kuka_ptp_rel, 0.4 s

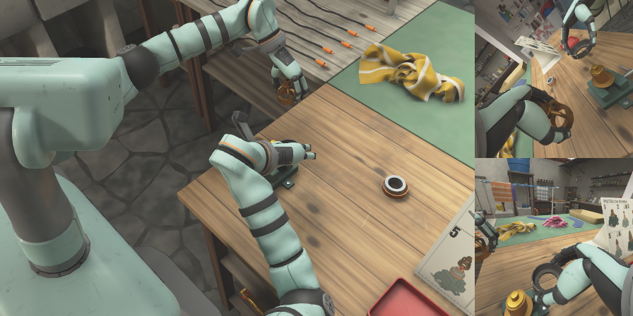R joints 51 4 -43 109 39 -140 166, 509 39 148, 50 43 -75, 66 -75 0, 51, tips 13 6 104, 18 70 105, 4 70 105. L joints 82 40 -51 47 -103 95 88, 638 159 149, 0 0 -100, -12 99 0, 38, tips 13 -14 104, 19 -66 105, 3 -64 105. Torso joints 230. Base. Camera 62 -325 839, 40 48 -78, 72 -69 -6

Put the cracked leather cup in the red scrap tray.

R: PTP_REL {A1 -14.94, A2 -4.39, A3 8.13, A4 8.67, A5 -16.92, A6 -3.57, A7 -7.09}
R: GRIP(36.5)
L: PTP_REL {A1 0.13, A2 -0.05, A3 -0.03, A4 -0.16, A5 -0.01, A6 0.08, A7 -0.06}
L: GRIP(22.7)
